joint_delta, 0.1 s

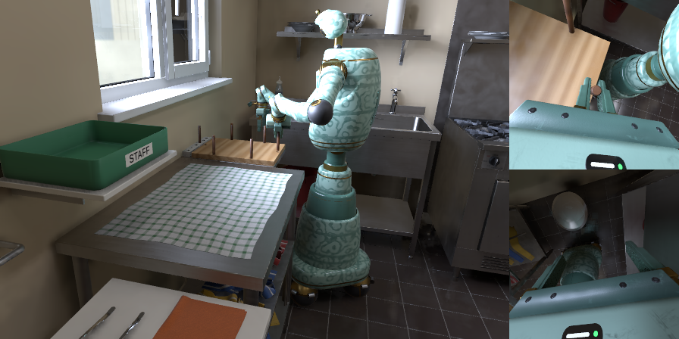R joints 29 -14 14 95 94 155 98, 465 -242 900, 0 0 -100, 0 -100 0, 110. L joints -3 71 -17 140 98 -71 -15, 276 203 976, 8 -57 -82, -99 -15 1, 13. Torso joints 395. Base. Camera -38 1885 1413, 23 -91 -34, -97 -26 3

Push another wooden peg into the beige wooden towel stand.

L507490489491500493498487 B500500500
